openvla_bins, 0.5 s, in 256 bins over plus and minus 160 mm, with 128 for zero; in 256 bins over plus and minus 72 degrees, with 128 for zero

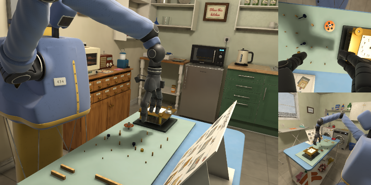R 49 90 1001, -8 96 26, 41 -21 89, 99, tips 0 -68 177, 15 54 178, -15 54 178. Base. Camera 472, 8 -96 -26

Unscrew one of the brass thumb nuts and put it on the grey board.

146 114 150 123 189 145 100 128 141 128 128 114 128 128 114 128 128 128 128
